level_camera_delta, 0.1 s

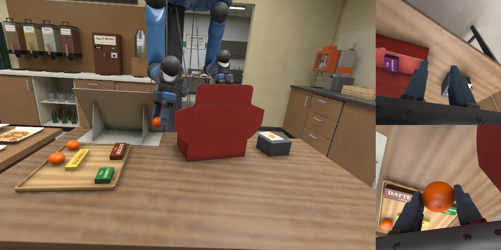R -104 242 756, -18 98 -13, 65 2 -76, 50. L 226 186 1121, 11 97 -24, 92 0 40, 34. Base. Camera 424, 2 32 95, 100 -6 0

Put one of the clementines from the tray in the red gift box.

R561504529497468497494 L500500500 B500500500
